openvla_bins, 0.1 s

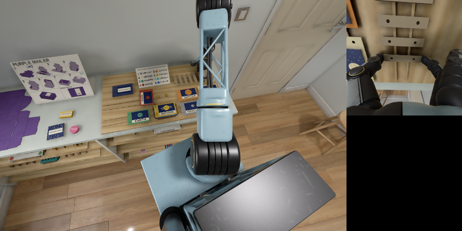R 220 -327 1219, 0 48 88, -20 -86 47, 99, tips 0 -66 176, 30 117 164, 0 56 178, -30 120 161. Camera 940, 0 -49 -87

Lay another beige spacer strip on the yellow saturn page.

127 127 125 128 128 128 139 128 128 128 128 128 128 128 128 128 128 127 129
